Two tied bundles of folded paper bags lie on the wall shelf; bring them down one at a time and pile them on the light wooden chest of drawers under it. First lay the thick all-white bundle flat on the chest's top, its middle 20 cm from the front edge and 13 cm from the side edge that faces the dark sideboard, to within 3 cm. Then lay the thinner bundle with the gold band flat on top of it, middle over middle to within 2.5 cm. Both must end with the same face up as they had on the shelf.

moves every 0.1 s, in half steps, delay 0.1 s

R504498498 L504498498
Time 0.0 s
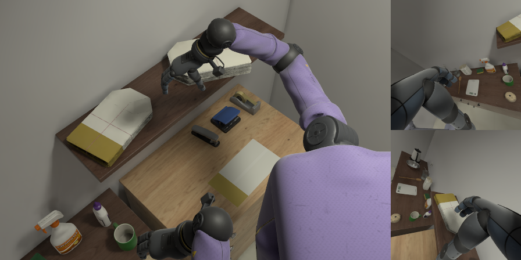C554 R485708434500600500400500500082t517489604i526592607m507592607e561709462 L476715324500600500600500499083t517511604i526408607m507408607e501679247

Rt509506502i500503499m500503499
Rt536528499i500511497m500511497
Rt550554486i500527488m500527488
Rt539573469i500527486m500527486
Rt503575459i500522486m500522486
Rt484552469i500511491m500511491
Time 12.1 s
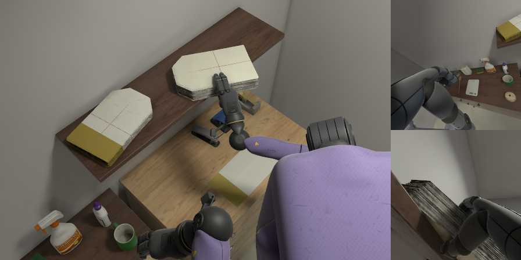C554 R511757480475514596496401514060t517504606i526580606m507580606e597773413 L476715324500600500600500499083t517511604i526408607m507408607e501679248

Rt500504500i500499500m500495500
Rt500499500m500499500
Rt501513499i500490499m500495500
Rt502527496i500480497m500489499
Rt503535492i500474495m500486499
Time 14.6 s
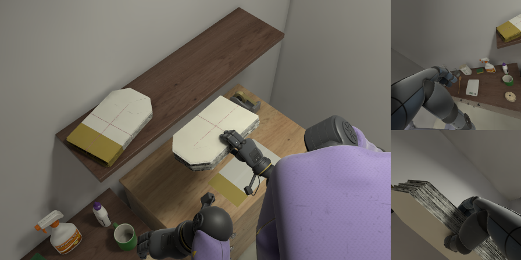C554 R516763426431528567480404519039t516515605i526569606m507569606e625760405 L476715324500600500600500499083t517511604i526408607m507408607e501679248

hold
hold
R504498500 L502500498
R504506500e499510506 L502508498e494528501
R502518498e497524508 L504520498e492552503
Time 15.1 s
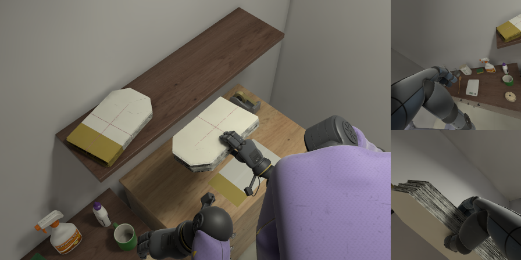C554 R516764426431528567480404519039t516515605i526569606m507569606e625760405 L476715324500600500600500499083t517511604i526408607m507408607e501679248

R502530496e497536506 L504532498e492562505
R502538498e497540506 L502540498e492566505
R504548498e497540506 L504550498e492570503
R504542498e496540504 L504544498e494562503
R502538498e498540504 L504540498e496558502
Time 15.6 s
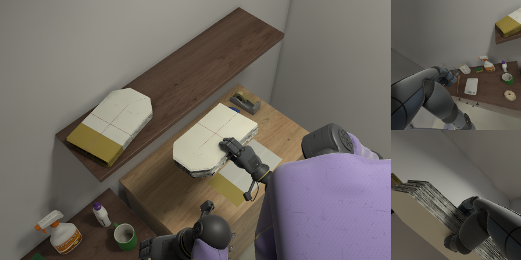C554 R516774426431528567480404519039t516515605i526569606m507569606e625769406 L476726324500600500600500499083t517511604i526408607m507408607e498696249

R502534498e498540504 L504536498e496554502
R502534498e498540502 L504536498e496552502
R504536498e498538502 L502538498e496552502
R504534498e498538502 L502538498e496552502
R502532498e500538502 L504534498e496548502
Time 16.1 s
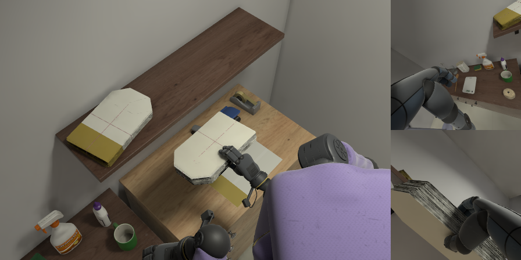C554 R516786426431528567480404519039t516515605i526569606m507569606e624780407 L476737324500600500600500499083t517511604i526408607m507408607e497711250

R502534498e498538502 L504534498e496550502
R504532498e498536502 L504534498e496550502
R504532498e498536502 L502536498e496550502
R502532498e498538502 L502536498e496550502
R502534498e498538504 L504534498e496550504
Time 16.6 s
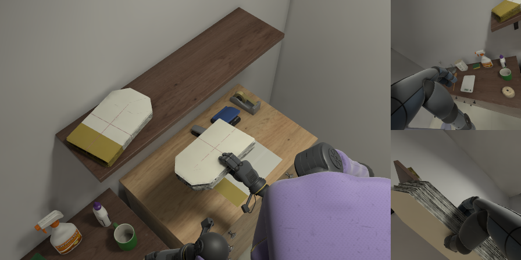C554 R516796426431528567480404519039t516515605i526569606m507569606e624790408 L476748324500600500600500499083t517511604i526408607m507408607e496725250

R502532498e498538504 L504534498e496550504
R504536498e498538502 L504538498e496556504
R504536498e498538502 L504536498e495558507
R502530498e500536504 L502530498e495554509
R502520498e500534504 L502522498e495548509
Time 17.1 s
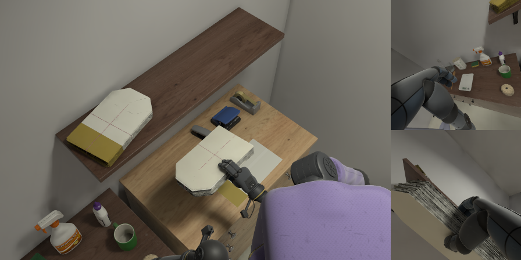C554 R516807426431528567480404519039t516515605i526569606m507569606e624800408 L476758324500600500600500499083t517511604i526408607m507408607e495740252

R502510498e500522502 L504512498e497534506
Le499516506
R504496498
hold
hold
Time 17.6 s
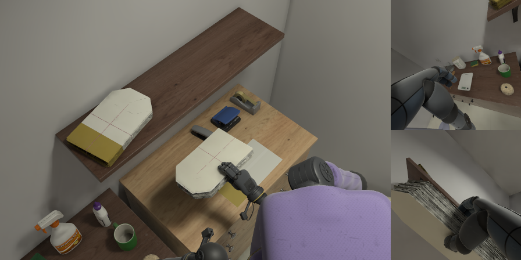C554 R516810426431528567480404519039t516515605i526569606m507569606e624805409 L476762324500600500600500499083t517511604i526408607m507408607e495747254

hold
R496508498
R490524497500500500500
R479546496498500498500
R469564495496502496500
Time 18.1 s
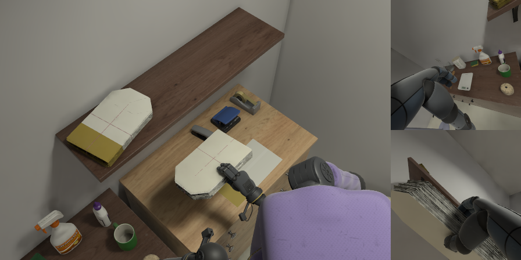C554 R515813426432528567480404520039t516515605i526569606m507569606e622807408 L476762324500600500600500499083t517511604i526408607m507408607e495747254

R463578494496502496500
R463584494496500496500
R463584494494500497500
R461584494493502495500
R459584494495502494500
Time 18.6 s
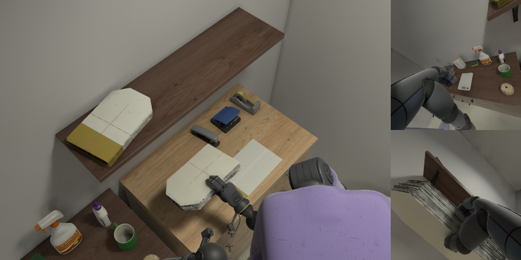C554 R504836425433534566476406525039t516515605i526569606m507569606e610817405 L476762324500600500600500500083t517511604i526408607m507408607e495747254

R461584492495502494500
R463584494493502495500
R465580494494500497500e429518498
R472570497496500496500e432514501
R480560500
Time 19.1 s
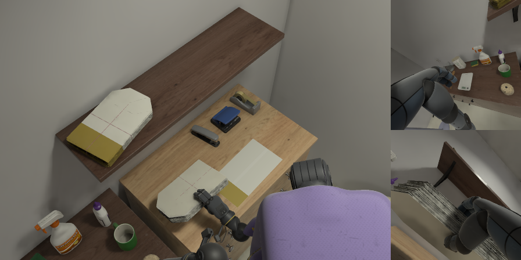C554 R492860423436542565472409530039t516515605i526569606m507569606e591824401 L476762324500600500600500499083t517511604i526408607m507408607e495747254

R490548501
R494536501500500500500
R498524500
R500512500
R502504500
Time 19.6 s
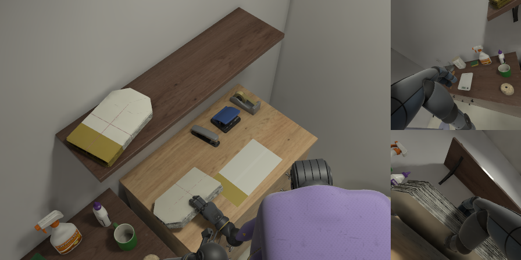C554 R488874424437543565470410531039t516515605i526569606m507569606e579826399 L476762324500600500600500500083t517511604i526408607m507408607e495747254

R502498498500500500500
Rt505532490
hold
hold
hold
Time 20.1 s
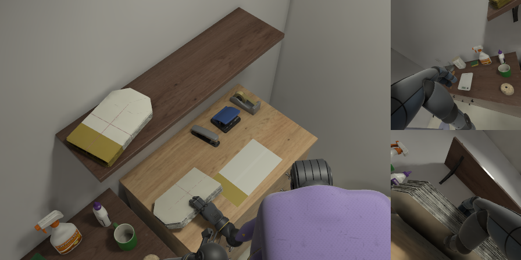C554 R488875424437543565470410531039t517515605i526569606m507569606e578827399 L476762324500600500600500499083t517511604i526408607m507408607e495747254

hold
R502498500
hold
hold
Rt503525494i500483495m500491498
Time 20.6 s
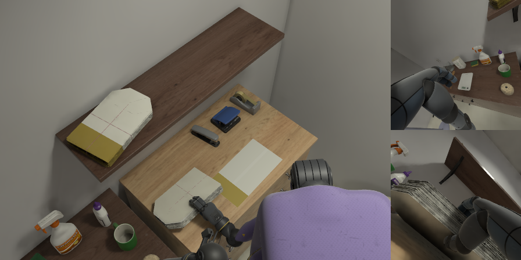C554 R488875424437543565470410531038t517515605i526569606m507569606e578827399 L476762324500600500600500500083t517511604i526408607m507408607e495747254

Rt501509499i500494499m500497500
Rt500499500i500501500m500501500
Rt500497500i500503500m500503500
Rt500496500i500505500m500505500
Rt500486500i500514500m500514500
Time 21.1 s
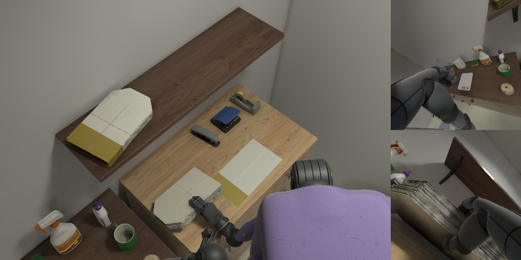C554 R488875424437543565470410531045t516511606i526571606m507571606e578827399 L476762324500600500600500499083t517511604i526408607m507408607e495747254

Rt501485499i500513500m500512500
Rt501487499i500506500m500505500
Ri500499500
R502500498t500499500
Rt500502500
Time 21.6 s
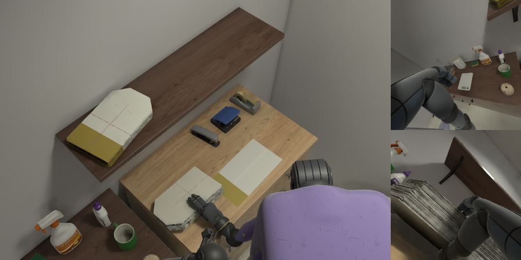C554 R488875424437543565470410531074t517493605i526582607m507582607e578827399 L476762324500600500600500499083t517511604i526408607m507408607e495747254

R502500498t500504501
R504500498t500505501
R504504496t500505501
R506506495t500506501
R506508495t499506501
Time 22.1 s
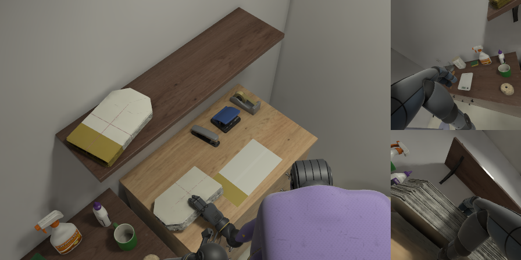C554 R489876424437543565470410531070t517495605i526581607m507581607e577827399 L476762324500600500600500499083t517511604i526408607m507408607e495747254

R505508493
R507508493t499504500
R509508493498500500500
R513506489t500503500
R516502484
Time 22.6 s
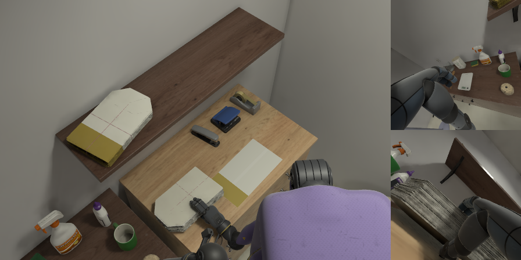C554 R490879422437543565470410531065t517500605i526581607m507581607e576827397 L476762324500600500600500500083t517511604i526408607m507408607e495747254

R522500480
R525496475t500499500
R533492468500500498500t500498500
R538486464498498496500t500498500
R544478457495496494500t500498500e556490516
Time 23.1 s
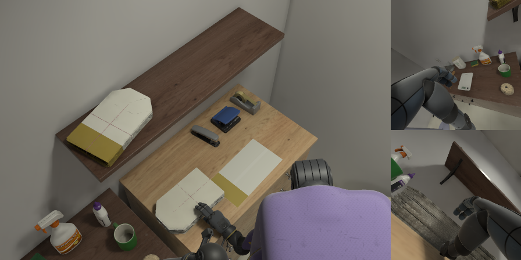C554 R496879416437544564470410532064t517502606i526581607m507581607e581827395 L476762324500600500600500499083t517511604i526408607m507408607e495747254

R547472455493496493500e554486530
R538478464493496493500
R525486475
R513492487
R506494495500500500500
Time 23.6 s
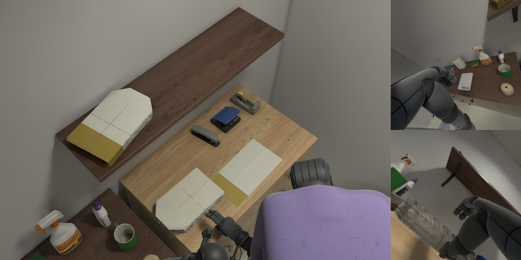C554 R506875407438551560463414535065t516500606i526581607m507581607e594824399 L476762324500600500600500499083t517511604i526408607m507408607e495747254

hold
hold
Rt501500500
Rt519511501i500508500m500508500
Rt542533493i500518498m500518498
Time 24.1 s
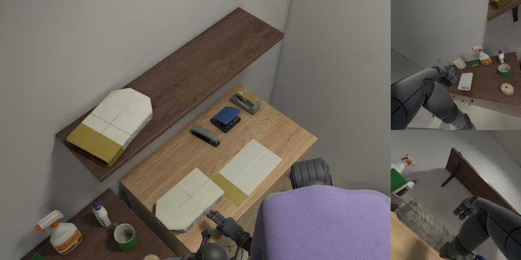C554 R507874406438551560463414536066t517500606i526581607m507581607e595824399 L476762324500600500600500500083t517511604i526408607m507408607e495747254

Rt547555478i500538487m500538487
Rt527568463i500539480m500539480
Rt497561463i500524485m500524485
Rt485538476i500511491m500511491
Rt487516491i500506494m500506494
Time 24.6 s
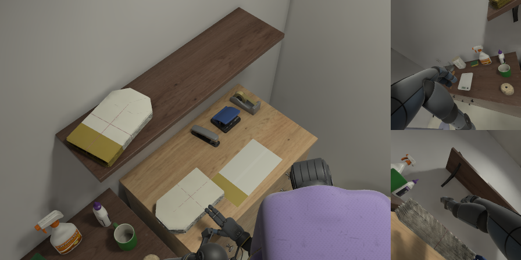C554 R507874406438551560463414535037t569570573i526623591m507623591e595824399 L476762324500600500600500499083t517511604i526408607m507408607e495747254

Rt493505498i500498502m500498502
Rt500499501i500480512m500480512
Ri500465516m500465516
Rt503496503i500461511m500461511
Rt503496502i500473504m500473504
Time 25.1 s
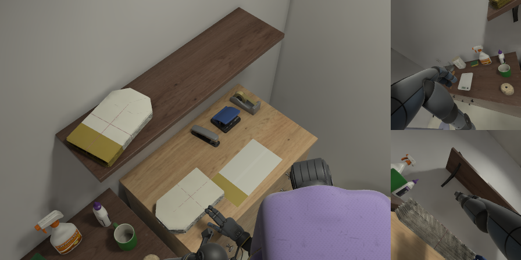C554 R507874406438551560463414535008t556585565i526609599m507609599e595824399 L476762324500600500600500499083t517511604i526408607m507408607e495747254

Ri500486500m500486500
Rt501498502i500492498m500492498
Rt501499501
R500496500i500497499m500497499
R494484501
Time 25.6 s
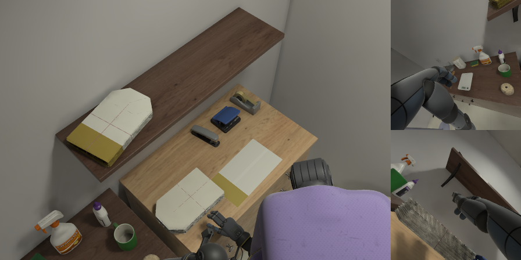C554 R507874406438551560463414535000t559581568i526580602m507580602e595824399 L476762324500600500600500499083t517511604i526408607m507408607e495747254

R484468502
R470442503
R458420504498502500500
R450410505
R448404506500502498500
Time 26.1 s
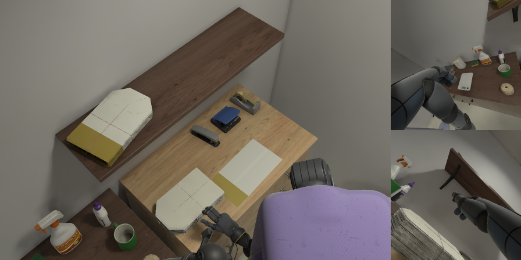C554 R501863407439552560463414537000t559581568i526579602m507579602e596823401 L476762324500600500600500499083t517511604i526408607m507408607e495747254

R448402504
R452400503498502500500
R458398503498500498500
R462396500498500496500
R466394500496500496500e469508495
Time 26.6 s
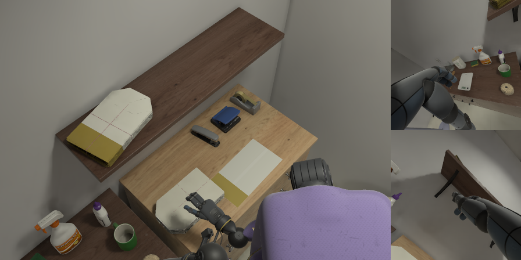C554 R487836408440554560462416538000t559581568i526579602m507579602e593824402 L476762324500600500600500500083t517511604i526408607m507408607e495747254

R468392499496498496500e459510496
R470394499496498496500e449512491
R470392497496498496500e428508504
R470392497495500494500e409502516
R470392497495500494500e400500505
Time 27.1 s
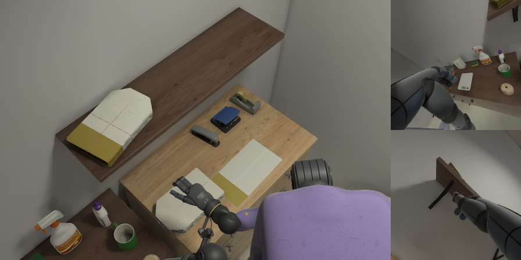C554 R478807407442559556458419541000t559581568i526579602m507579602e581826401 L476762324500600500600500499083t517511604i526408607m507408607e495747254

R470392497495498494500e393494493
R470392497493498495500e379482501
R470392499494498497500e372468508
R468394501496498496500e373458498
R463398510493498493500e378446489
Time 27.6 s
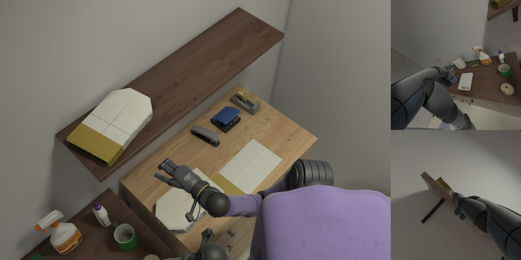C554 R469777407444565552453424545000t559581568i526579602m507579602e549822401 L476762324500600500600500500083t517511604i526408607m507408607e495747254

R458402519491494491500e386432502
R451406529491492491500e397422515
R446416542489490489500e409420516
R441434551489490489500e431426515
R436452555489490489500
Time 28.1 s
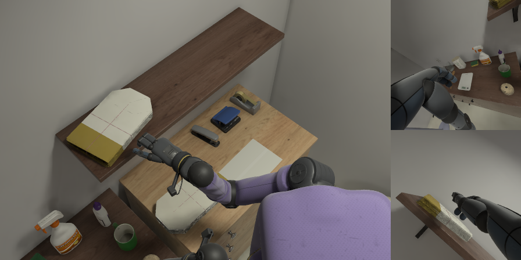C554 R456752414448573544444432547000t559581568i526579602m507579602e519804402 L476762324500600500600500499083t517511604i526408607m507408607e495747254

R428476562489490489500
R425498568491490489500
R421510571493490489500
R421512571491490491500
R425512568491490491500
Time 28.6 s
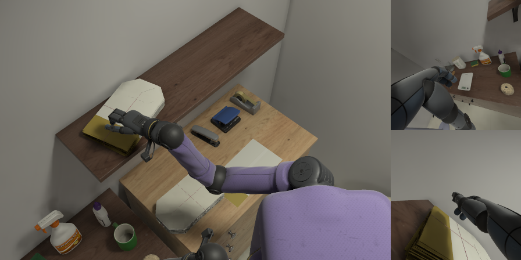C554 R435747431454583532431444547000t559581568i526579602m507579602e509788408 L476762324500600500600500499083t517511604i526408607m507408607e495747254

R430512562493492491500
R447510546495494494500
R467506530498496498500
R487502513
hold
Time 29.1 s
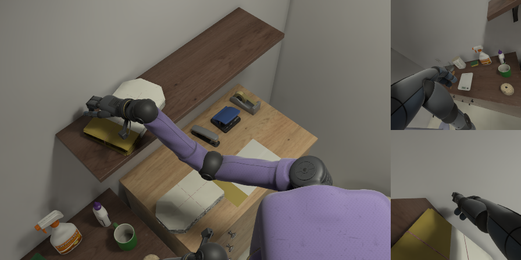C554 R418750445459588524424453545000t559581568i526579602m507579602e505776413 L476762324500600500600500500083t517511604i526408607m507408607e495747254

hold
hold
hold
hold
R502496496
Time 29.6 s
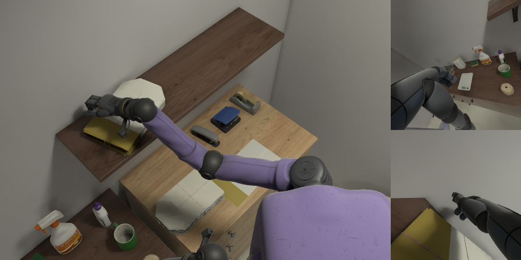C554 R418750446459588524424452545000t559581568i526579602m507579602e505776413 L476762324500600500600500499083t517511604i526408607m507408607e495747254

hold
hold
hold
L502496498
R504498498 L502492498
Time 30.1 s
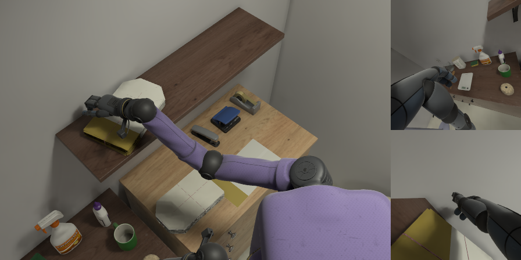C554 R417750446459588524424452545000t559581568i526579602m507579602e505776413 L476762324500600500600500499083t517511604i526408607m507408607e495747254

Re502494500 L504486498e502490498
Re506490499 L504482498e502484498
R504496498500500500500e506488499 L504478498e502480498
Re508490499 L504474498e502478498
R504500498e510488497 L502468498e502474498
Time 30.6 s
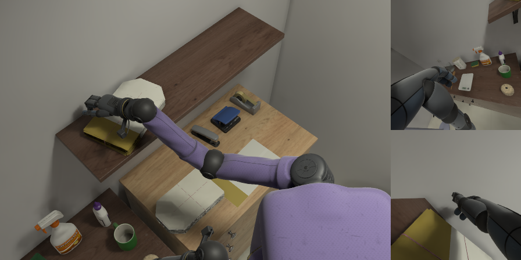C554 R417750446459588524424452545000t559581568i526579602m507579602e506774413 L476758324500600500600500499083t517511604i526408607m507408607e495744254

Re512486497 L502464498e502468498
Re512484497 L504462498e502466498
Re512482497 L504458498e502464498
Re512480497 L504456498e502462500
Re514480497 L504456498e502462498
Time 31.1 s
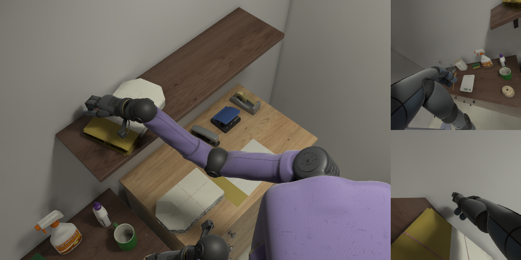C554 R417750446459588524424453545000t559581568i526579602m507579602e510771412 L476749324500600500600500499083t517511604i526408607m507408607e496734254

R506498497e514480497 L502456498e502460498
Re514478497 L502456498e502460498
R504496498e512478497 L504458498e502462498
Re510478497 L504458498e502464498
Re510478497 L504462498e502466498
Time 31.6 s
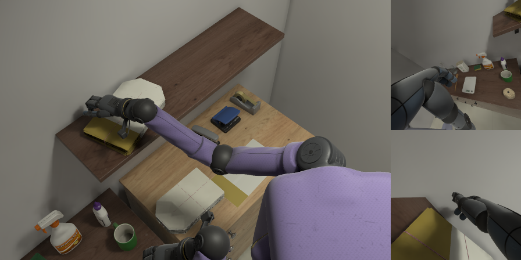C554 R417750446459588524424453545000t559581568i526579602m507579602e514766412 L476737324500600500600500500083t517511604i526408607m507408607e496723254

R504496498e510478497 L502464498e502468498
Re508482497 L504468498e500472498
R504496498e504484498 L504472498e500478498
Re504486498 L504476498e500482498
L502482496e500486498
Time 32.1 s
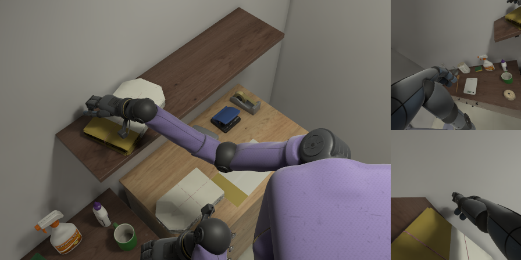C554 R417750446459588523424453545000t559581568i526579602m507579602e517761411 L476728324500600500600500499083t517511604i526408607m507408607e496714254

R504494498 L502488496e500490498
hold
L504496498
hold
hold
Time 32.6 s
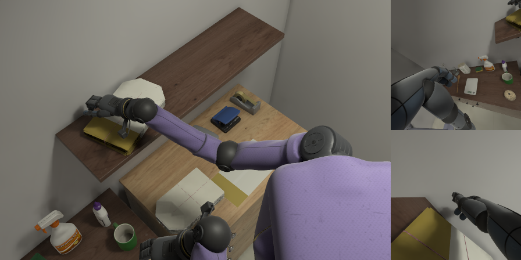C554 R417750446459588523424453545000t559581568i526579602m507579602e518760411 L476726324500600500600500500083t517511604i526408607m507408607e496712254

R505496508
R506500521500498500500
R510506539500494500500
R512510553500490500500
R512514557500490500500
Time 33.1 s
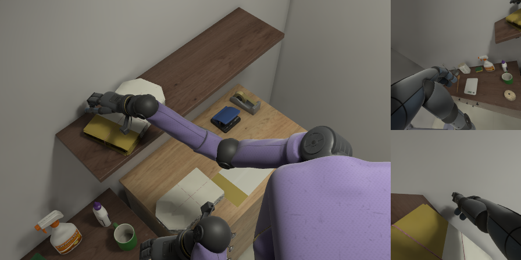C554 R418751451459588523423453543000t559581568i526579602m507579602e519759414 L476726324500600500600500499083t517511604i526408607m507408607e496712254

R512520553500492500500
R510526535500494500500
R508532515502496500500
R510530501
R517522494
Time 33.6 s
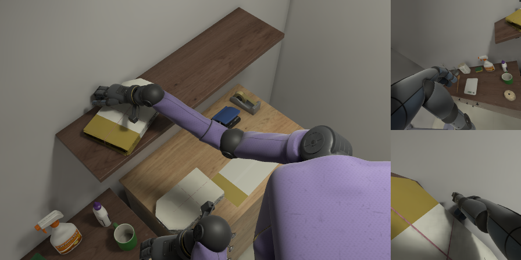C554 R420759463458588520420453537000t559581568i526579602m507579602e522759421 L476726324500600500600500500083t517511604i526408607m507408607e496712254

R535508484
R550500477
R561496469
R569496466
R567496467
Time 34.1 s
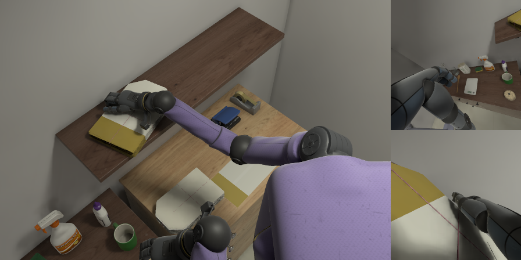C554 R430762459458588520420453537000t559581568i526579602m507579602e531768421 L476726324500600500600500500083t517511604i526408607m507408607e496712254

R559494469
R544482477502500504500i500499500
R529470485503500508500
R527460487505500513500
R534456482510500521500
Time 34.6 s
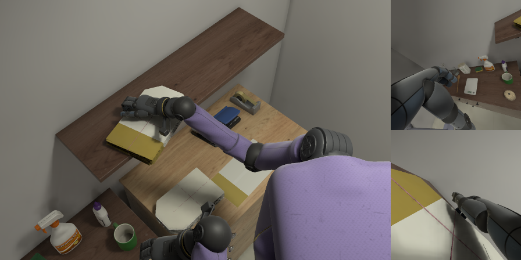C554 R443759452455587521421450536000t559581568i526579602m507579602e542776419 L476726324500600500600500499083t517511604i526408607m507408607e496712254

R555464472515500529500
R577478464518500532500
R588486458518500532500
R590490456516500535500
R584496459516502535500e611528448
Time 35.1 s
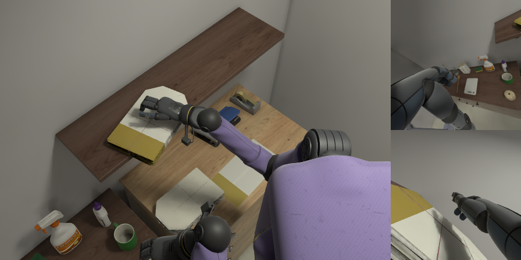C554 R459752445434568531438427528000t559581568i526578602m507578602e560786412 L476726324500600500600500500083t517511604i526408607m507408607e496712254

R574504462518502534500e607516446
R561514467518498534500e589510430
R548524475518498534500e564506423
R540530480518500532500
R534530482515500529500
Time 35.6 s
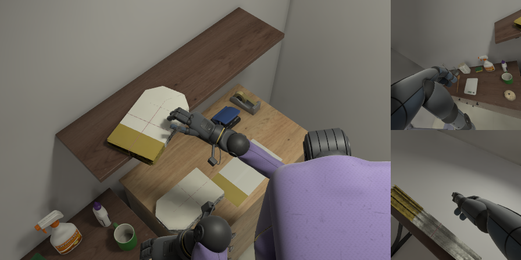C554 R478754436416537539466407516000t559581568i526578602m507578602e587790394 L476726324500600500600500499083t517511604i526408607m507408607e496712254

R525522485511500523500
R515512492508500515500
R510504497505500508500
hold
hold
